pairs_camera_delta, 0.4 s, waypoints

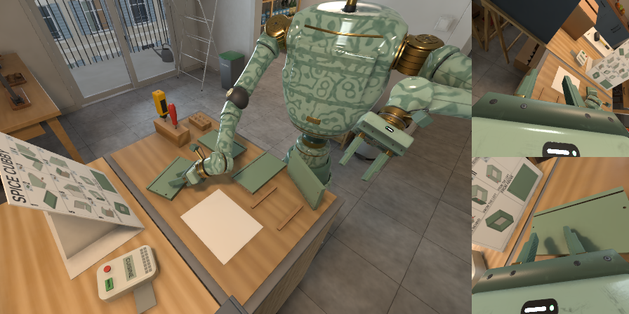R -230 85 872, -86 31 41, 25 -44 86, 50. L 277 26 524, -59 81 3, -79 -59 14, 50. Base. Camera 704, -1 -73 -68

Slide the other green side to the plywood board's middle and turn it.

R: position x=+1 y=-3 z=-4 rotation rx=-0.7 ry=+0.5 rz=-0.5 grip=+1 | L: position x=-15 y=+1 z=+12 rotation rx=+0.0 ry=+0.7 rz=+0.7 | base forward=+0 left=+0 turn_left=+0.0
